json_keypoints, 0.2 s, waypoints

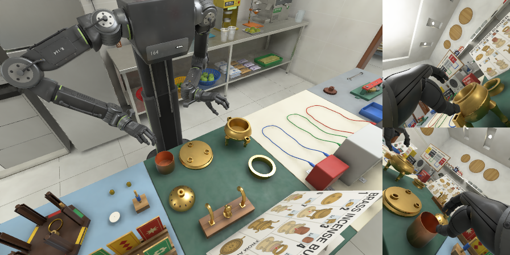R 334 -213 133, 45 26 -86, 74 43 52, 31, tips 13 17 105, 20 61 106, 5 61 105, -8 34 56, -18 32 50. L 345 139 165, 69 37 -63, -55 -30 -78, 59, tips 13 -3 104, 20 -75 105, 5 -76 105, -8 -34 55, -18 -33 50. Base. Camera 872 -298 705, -64 33 -69, 49 87 -4
{"right": {"points": [280.2, -244.6, 235.6, 314.9, -224.3, 119.7, 352.4, -202.4, 145.8], "thumb": [12.7, 17.5, 104.6], "index": [19.6, 60.9, 105.6], "middle": [5.2, 60.6, 105.3], "ring": [-8.4, 33.6, 55.7], "little": [-18.0, 32.4, 50.0]}, "left": {"points": [262.7, 95.1, 240.4, 323.1, 127.3, 134.1, 367.0, 150.8, 195.8], "thumb": [12.8, -3.5, 104.5], "index": [19.7, -75.0, 105.4], "middle": [5.4, -75.5, 105.3], "ring": [-8.0, -34.2, 55.0], "little": [-17.6, -32.9, 49.9]}, "base": [0.0, 0.0, 0.000]}

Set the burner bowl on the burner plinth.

{"right": {"points": [280.3, -244.6, 235.6, 315.0, -224.4, 119.8, 352.5, -202.5, 145.9], "thumb": [12.7, 17.3, 104.6], "index": [19.6, 61.1, 105.6], "middle": [5.2, 60.8, 105.4], "ring": [-8.4, 33.6, 54.9], "little": [-17.8, 32.3, 49.9]}, "left": {"points": [276.9, 98.8, 212.6, 336.9, 131.5, 106.3, 380.9, 154.7, 167.6], "thumb": [12.8, -3.4, 104.5], "middle": [5.4, -75.6, 105.3], "ring": [-8.0, -34.3, 54.9], "little": [-17.5, -32.9, 49.9]}, "base": [0.0, -0.1, 0.000]}
